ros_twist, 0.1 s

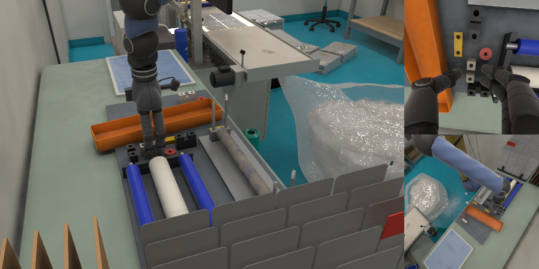R 763 -708 926, 0 -5 -100, 15 99 -5, 40, tips 0 -32 176, 15 30 178, -15 30 178. Base. Camera 1008 55 1442, -39 -74 -54, -88 47 -2

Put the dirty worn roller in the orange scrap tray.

twist: {linear: {x: -0.091, y: 0.121, z: 0.091}, angular: {x: 0.05, y: -0.03, z: 0.90}}
gripper: {position: 0.040}
thumb: {thumb_x: 0.000, thumb_y: 0.000, thumb_z: 0.000}
index: {index_x: 0.000, index_y: 0.000, index_z: 0.000}
middle: {middle_x: 0.000, middle_y: 0.000, middle_z: 0.000}
cmd_vel: {linear: {x: 0.000, y: 0.000}, angular: {z: 0.00}}
